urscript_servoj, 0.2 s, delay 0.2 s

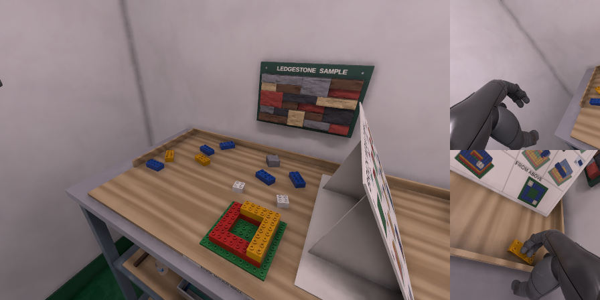R joints 114 66 -97 42 113 -89 -67, 507 -601 59, -14 -14 -98, 70 68 -20, 51, tips 15 14 124, 24 79 125, 7 80 125, -10 40 66, -21 39 60. L joints 124 67 -53 117 60 -107 50, 447 371 362, 49 19 -85, -79 -30 -53, 51, tips 15 -14 124, 24 -79 125, 7 -79 126, -10 -40 66, -21 -39 59. Torso joints 179. Base. Camera 175 3 427, 88 4 -48, 4 -100 -1
servoj([1.9930, 1.1466, -1.6846, 0.7251, 1.9661, -1.5521, -1.1697]) # right
rq_move(120) # right
set_thumb([0.015, 0.014, 0.124]) # right
set_index([0.024, 0.079, 0.125]) # right
set_middle([0.007, 0.080, 0.125]) # right
set_ring([-0.010, 0.040, 0.066]) # right
set_little([-0.021, 0.039, 0.060]) # right
servoj([2.1565, 1.1650, -0.9318, 2.0495, 1.0427, -1.8638, 0.8789]) # left
rq_move(121) # left
set_thumb([0.015, -0.014, 0.124]) # left
set_index([0.024, -0.079, 0.125]) # left
set_middle([0.007, -0.079, 0.126]) # left
set_ring([-0.010, -0.040, 0.066]) # left
set_little([-0.021, -0.039, 0.059]) # left
set_torso([0.179])
set_base([0.000, 0.000, 0.0000])

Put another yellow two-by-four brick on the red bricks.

servoj([1.9770, 1.1508, -1.6774, 0.7683, 1.9673, -1.5260, -1.1374]) # right
rq_move(119) # right
set_index([0.023, 0.080, 0.125]) # right
set_middle([0.007, 0.081, 0.125]) # right
set_ring([-0.010, 0.040, 0.065]) # right
servoj([2.1553, 1.1661, -0.9316, 2.0509, 1.0430, -1.8631, 0.8796]) # left
set_index([0.024, -0.080, 0.126]) # left
set_middle([0.007, -0.080, 0.126]) # left
set_little([-0.022, -0.039, 0.059]) # left
set_base([0.000, 0.000, -0.0001])
